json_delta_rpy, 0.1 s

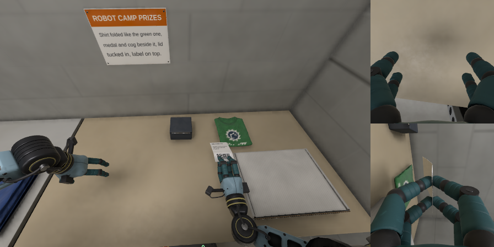R 382 -169 163, 100 -1 -8, 8 0 100, 0, tips 18 -5 130, 19 6 130, -19 6 130, -19 -5 130. L 358 335 166, 21 3 -98, 16 -99 0, 99, tips 19 58 131, 19 -57 132, -19 -58 131, -19 58 131. Base. Head -3 49. Camera 129 -3 677, 66 -3 -75, -5 -100 0

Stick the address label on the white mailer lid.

{"right": {"position": {"x": -6.5, "y": -19.3, "z": 1.0}, "rotation": {"roll": 0.1, "pitch": 0.2, "yaw": 0.2}}, "left": {"position": {"x": -0.1, "y": -0.3, "z": 0.1}}}
